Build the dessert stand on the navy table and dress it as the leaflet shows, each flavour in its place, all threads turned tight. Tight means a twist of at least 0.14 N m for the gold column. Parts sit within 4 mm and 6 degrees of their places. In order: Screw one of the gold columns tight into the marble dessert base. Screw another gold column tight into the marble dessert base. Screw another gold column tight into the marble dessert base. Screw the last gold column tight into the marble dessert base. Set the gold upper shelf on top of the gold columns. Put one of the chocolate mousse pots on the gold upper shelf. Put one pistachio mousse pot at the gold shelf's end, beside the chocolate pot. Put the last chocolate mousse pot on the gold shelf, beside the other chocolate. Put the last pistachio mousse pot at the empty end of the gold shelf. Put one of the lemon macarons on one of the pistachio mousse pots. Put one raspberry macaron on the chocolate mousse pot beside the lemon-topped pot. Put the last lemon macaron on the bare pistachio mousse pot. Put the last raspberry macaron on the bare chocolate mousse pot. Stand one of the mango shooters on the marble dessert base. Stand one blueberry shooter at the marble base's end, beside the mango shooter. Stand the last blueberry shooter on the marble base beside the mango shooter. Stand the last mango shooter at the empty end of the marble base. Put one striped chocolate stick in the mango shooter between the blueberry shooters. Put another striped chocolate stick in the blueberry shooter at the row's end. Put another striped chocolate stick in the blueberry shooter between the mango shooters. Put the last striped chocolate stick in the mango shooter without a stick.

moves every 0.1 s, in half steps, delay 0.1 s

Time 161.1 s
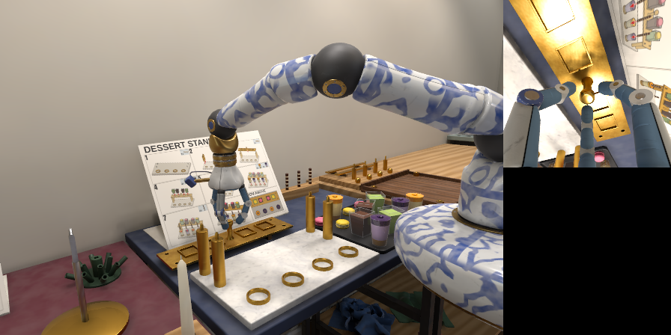C513 R481583459500600501527499596036t500474647i523513647m478513647e539495408

Rt500505500i496498500m504497500
Rt500505500i496498500
Rt500505500i496498500m504497500
R500500500500498500500t500505500i496498500m504498500
Rt500505500i496498500m504498500
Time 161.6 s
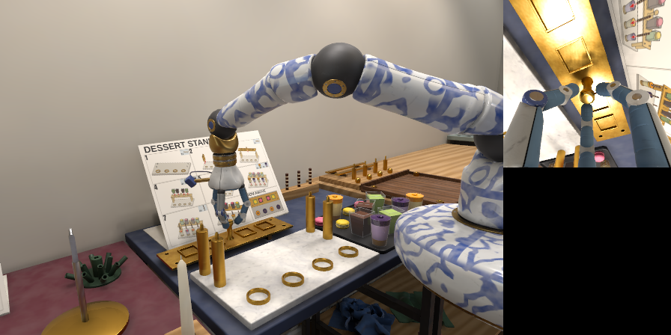C513 R481583459500600501527499596025t500480647i519510647m482510647e539495408

Rt500505500i496498500m505498500
Rt500501500i496498500m505498500
Ri495497500m500500499
Rt500510495i488493494m512493493
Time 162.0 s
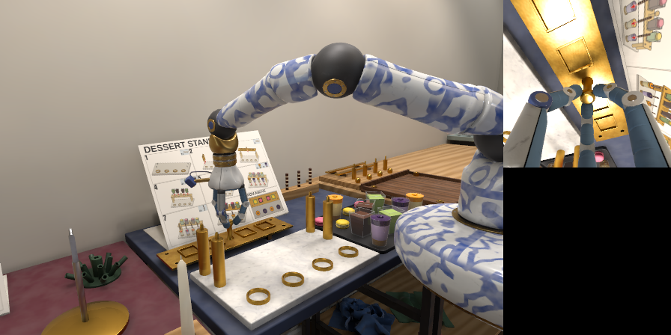C513 R481583459500600501526499597019t500483647i515509647m485509648e539495408

Rt500521489i477487484m524486484
Rt500522488i476486482m526485483
R502492500t500519490i479488485m523487485
R502466500
R502432500t500520489i477487484m524486484
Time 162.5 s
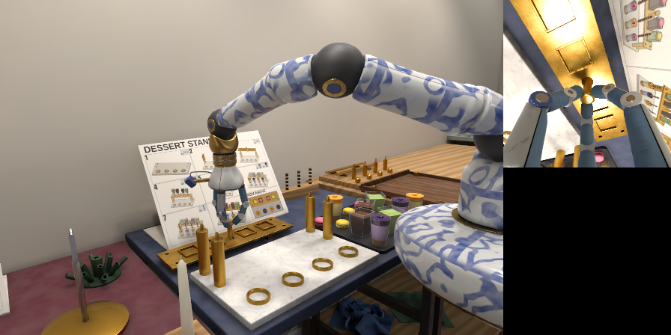C513 R481583459500600501526499597016t500485646i514508646m486508646e539495408

R505402495t500522487i474485481m527484481
R512384489t500524486i472484478m530482478
R524380479t500525484i470483476m531482476e532438477
R537388470e538436466
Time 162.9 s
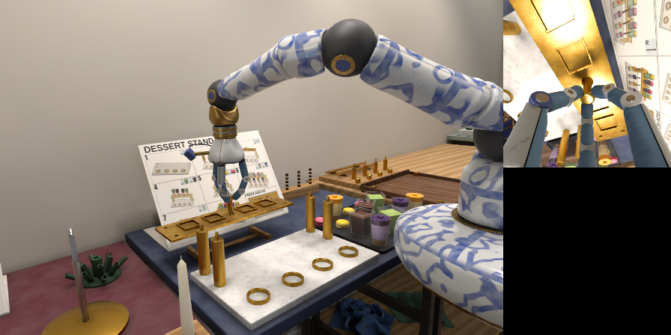C513 R483563458500600501526499597015t500485646i514508646m486508646e543486407

R550402455500498498500
R562416444
R573436436
R576456433
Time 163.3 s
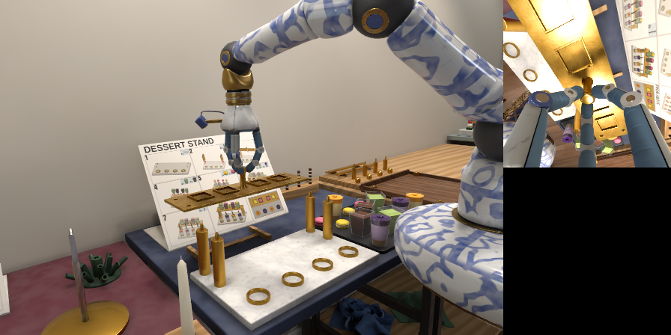C513 R494544448499600501525499597015t500486646i514508646m486508646e554471398

R568482441500498498500
R551506453e544472464
R533532471
R517544484
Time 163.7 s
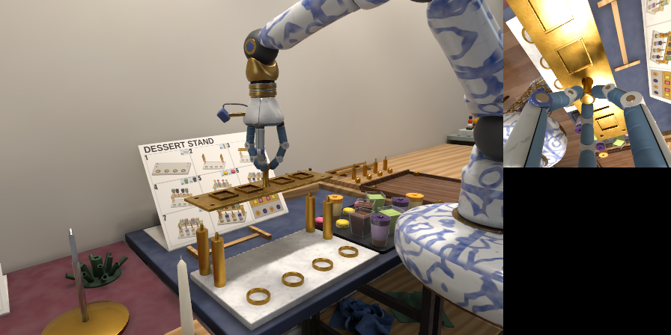C513 R506543437499600501524499597015t500486646i514508646m486509646e567460388

R507530494
hold
hold
R502496500
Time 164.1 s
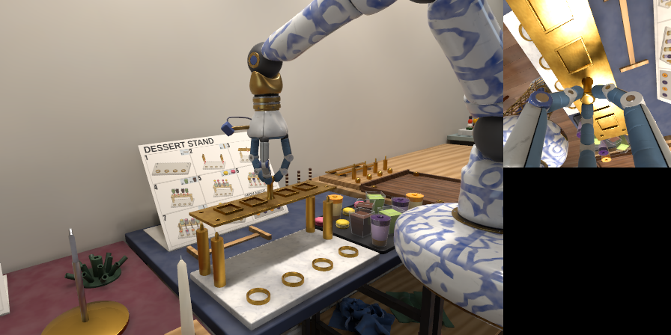C513 R508549436500600501524499597015t500486646i514508646m486509646e567461387

R500498500
R500506500500504500500t500524485m530481476
R500512500500508498500
R500508500
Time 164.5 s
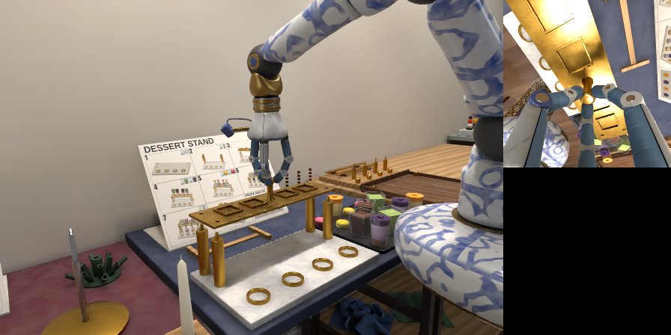C513 R508550436500600501526499597015t500486646i514508646m486509646e567461386

hold
hold
hold
hold
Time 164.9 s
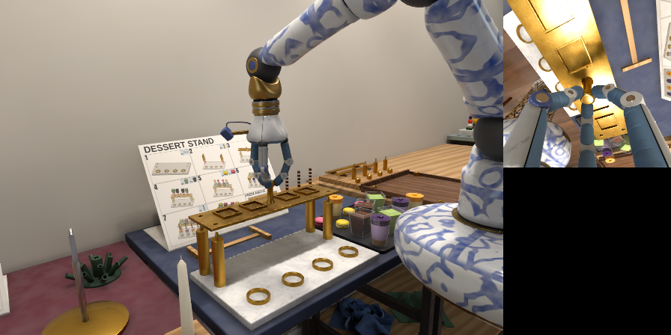C513 R507551436501600501527499596015t500486646i513508646m486508646e565462386

hold
hold
hold
hold
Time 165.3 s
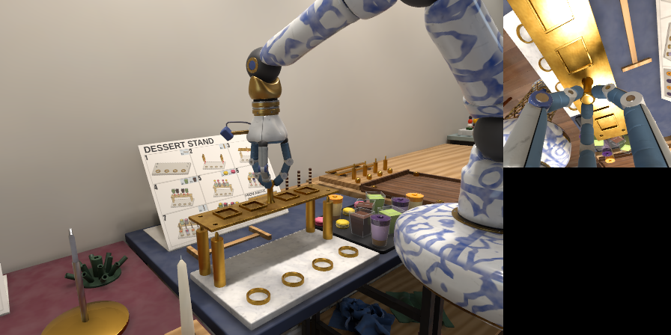C513 R507551436501600501527499596015t500486646i513508646m486508646e565462386

R500498500
R500504500502498500500
R502510500
R502514500
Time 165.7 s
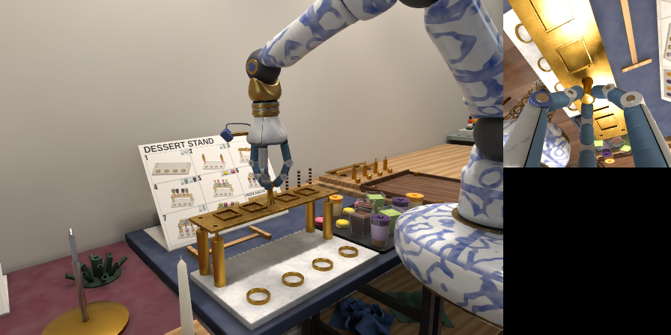C513 R507553436501600501527498596015t500486646i513508646m486508646e565462386

R500514500
R500512500
R502510500
R502508500
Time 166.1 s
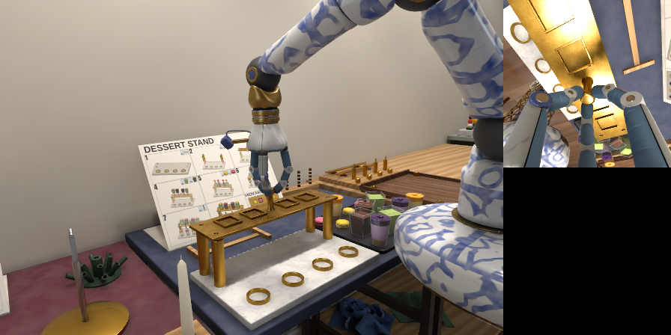C513 R507556436501600501527498596015t500486646i513508646m486508646e564463386

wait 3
R500500500t500519490i476487483m523484484
Rt500507497i491495495m509494495
Rt500499500i501500500m500501500
Rt500499500i501500500m499501500
Rt500498500i501501500m499501500
R500500502500498500500t500498500i501501500m499501500
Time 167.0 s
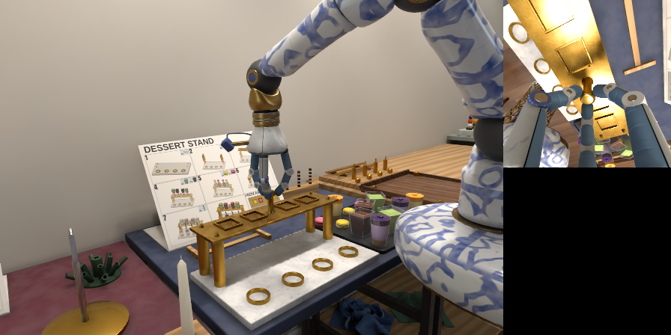C513 R507557436501600501527498596020t500483647i515509647m484510647e563464386

Rt500494500i505503500m496502500
R500500500t500492500i507504500m493504500
Rt500493500m495503500
hold
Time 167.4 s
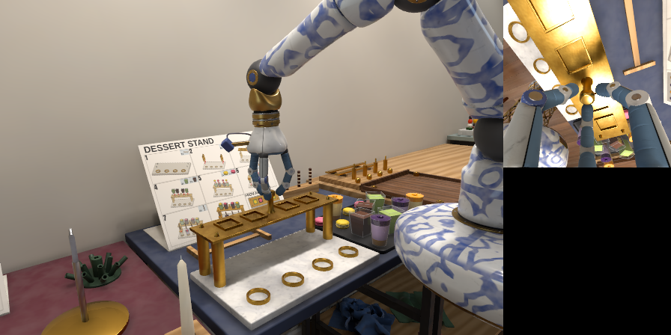C513 R507558436501600501526498597031t500477647i520512647m479512647e563464386

R502494502t500498500m499500500
R505470503t500493500i506503500m494503500
R511446506500502500500t500488500i510506500m490506500
R529436512500506500500t500485500i513507500m487508500e535472501
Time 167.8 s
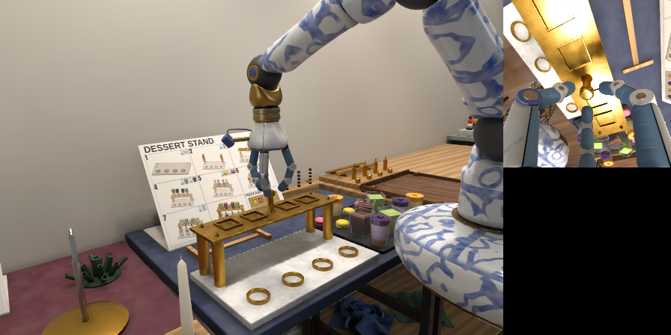C513 R508554437501600501526498597041t500471647i525514647m476514647e565463386

R550440524500512500500e542468504
R575458536500520500500m494503500e549464510
R593474546500526500500e554464515
R602490550498532500500i501501500e550468516
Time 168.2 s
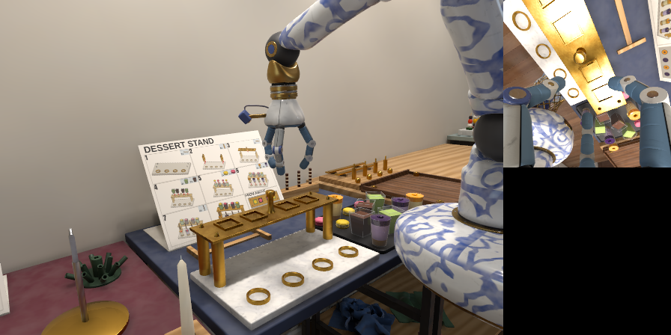C513 R520543442500600501536499593067t500458647i536520647m464521647e574456388

R605502552500538500500
R604512550500540498500
R604520548500538498500
R600530549500536498500
